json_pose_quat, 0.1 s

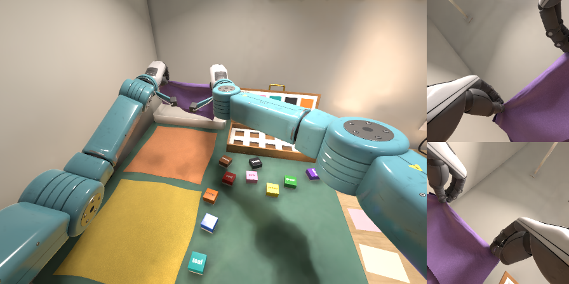R 808 -8 181, 74 3 -67, 67 3 74, 0, tips 16 48 121, 22 53 125, 3 52 124. L 840 172 181, 74 -3 -67, -67 3 -74, 0, tips 16 -49 124, 20 -63 125, 4 -57 125. Base. Head 0 40. Camera 174 0 461, 77 0 -64, 0 -100 0
{"right": {"position": [0.808, -0.008, 0.181], "rotation": [0.284, 0.632, 0.659, 0.292], "gripper": 0.000, "thumb": [0.016, 0.048, 0.121], "index": [0.022, 0.053, 0.125], "middle": [0.003, 0.052, 0.124]}, "left": {"position": [0.840, 0.172, 0.181], "rotation": [0.282, -0.630, 0.661, -0.294], "gripper": 0.000, "thumb": [0.016, -0.049, 0.124], "index": [0.020, -0.063, 0.125], "middle": [0.004, -0.057, 0.125]}, "base": [0.000, 0.000, 0.000], "head": [0.001, 0.699]}

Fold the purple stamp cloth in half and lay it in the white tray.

{"right": {"thumb": [0.019, 0.068, 0.110], "index": [0.019, 0.034, 0.115], "middle": [0.005, 0.044, 0.120]}, "left": {"position": [0.839, 0.171, 0.181], "thumb": [0.019, -0.078, 0.108], "index": [0.020, -0.043, 0.118], "middle": [0.005, -0.047, 0.120]}, "base": [0.009, -0.001, 0.000], "head": [0.003, 0.699]}
